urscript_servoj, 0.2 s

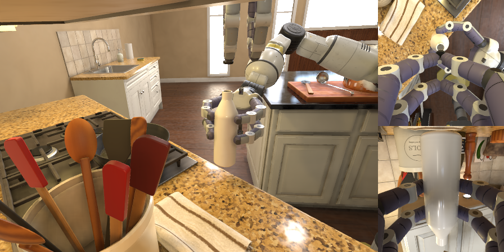R joints 114 15 -122 91 -83 -24 106, 825 235 175, 33 94 0, -94 33 1, 50, tips 30 -37 233, 29 39 233, -29 38 233, -29 -36 233. L joints 135 9 -121 40 135 -111 118, 791 224 369, 0 0 -100, 0 -100 0, 1, tips 30 11 234, 29 -15 234, -29 -11 233, -29 9 233. Torso joints 473. Camera 847 767 427, 13 -90 -42, -99 -12 -4
servoj([1.9840, 0.2688, -2.1222, 1.5798, -1.4456, -0.4253, 1.8483]) # right
rq_move(192) # right
set_thumb([0.030, -0.037, 0.233]) # right
set_index([0.029, 0.039, 0.233]) # right
set_middle([-0.029, 0.038, 0.233]) # right
set_ring([-0.029, -0.036, 0.233]) # right
servoj([2.3596, 0.1487, -2.1064, 0.6959, 2.3498, -1.9377, 2.0513]) # left
rq_move(254) # left
set_thumb([0.030, 0.011, 0.234]) # left
set_index([0.029, -0.015, 0.234]) # left
set_middle([-0.029, -0.011, 0.233]) # left
set_ring([-0.029, 0.009, 0.233]) # left
set_torso([0.473])

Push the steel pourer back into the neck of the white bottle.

servoj([1.9851, 0.2690, -2.1221, 1.5802, -1.4453, -0.4246, 1.8490]) # right
rq_move(211) # right
set_thumb([0.030, 0.001, 0.218]) # right
set_index([0.029, -0.015, 0.208]) # right
set_middle([-0.029, -0.016, 0.209]) # right
set_ring([-0.029, 0.016, 0.209]) # right
servoj([2.3600, 0.1491, -2.1063, 0.6971, 2.3498, -1.9373, 2.0518]) # left
rq_move(255) # left
set_thumb([0.030, -0.003, 0.228]) # left
set_index([0.031, 0.012, 0.221]) # left
set_middle([-0.029, 0.013, 0.221]) # left
set_ring([-0.029, -0.015, 0.221]) # left
